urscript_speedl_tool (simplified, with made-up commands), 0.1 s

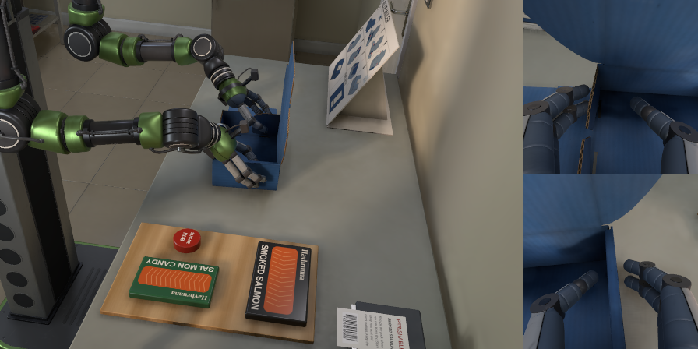R 38 715 985, 75 67 -3, -5 0 -100, 32, tips 0 -25 145, 12 25 147, -12 25 147. L 52 697 1197, 72 69 -4, -6 0 -100, 50, tips 0 34 145, 12 -35 146, -12 -32 146. Base. Camera 757, 4 59 81, 100 -7 0

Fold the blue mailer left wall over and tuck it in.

right: speedl(in_tool([0.000, 0.000, 0.000, 0.00, 0.00, 0.00]), a=5)
right: rq_move(187)
right: set_thumb([0.000, 0.000, 0.000])
right: set_index([0.000, 0.000, 0.000])
right: set_middle([0.000, 0.000, 0.000])
left: speedl(in_tool([-0.017, -0.063, -0.030, 0.02, -0.34, -0.02]), a=5)
left: rq_move(146)
left: set_thumb([0.000, 0.000, 0.000])
left: set_index([0.000, 0.000, 0.000])
left: set_middle([0.000, 0.000, 0.000])
set_base([0.000, 0.000, 0.00])
